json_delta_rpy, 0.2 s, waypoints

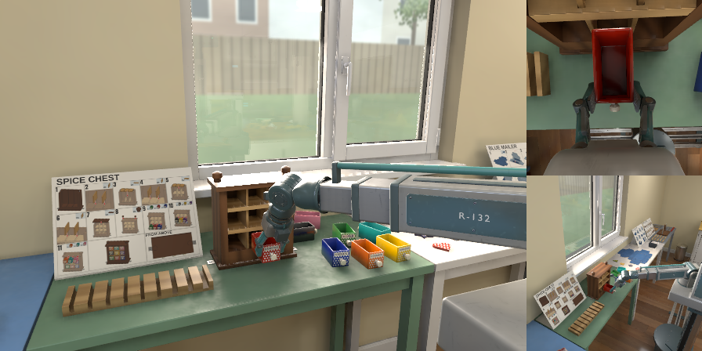R 639 330 886, 50 1 -86, 2 -100 0, 53. Base. Camera -250 652 1318, 92 -31 -23, -32 -95 0

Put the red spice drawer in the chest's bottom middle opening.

{"arm": {"position": {"x": 15.1, "y": -0.7, "z": 0.0}, "rotation": {"roll": 0.0, "pitch": -0.1, "yaw": 0.0}, "grip": 0.45}}
